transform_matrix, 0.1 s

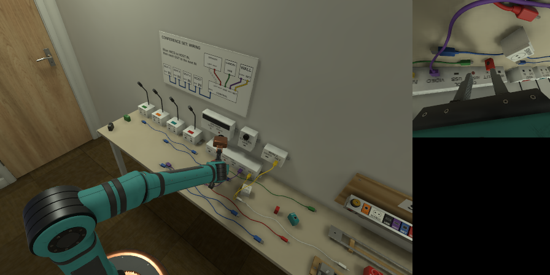R 731 90 66, 57 47 -68, -65 76 -1, 40. Base. Camera 180 -367 880, 53 54 -65, 74 -67 5
matrix: -0.512 -0.646 0.566 0.731 -0.448 0.763 0.466 0.090 -0.733 -0.014 -0.680 0.066; gripper: 0.040
base: 0.000 0.000 0.000

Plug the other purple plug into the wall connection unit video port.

matrix: -0.395 -0.812 0.430 0.700 -0.557 0.584 0.591 0.132 -0.731 -0.006 -0.683 0.066
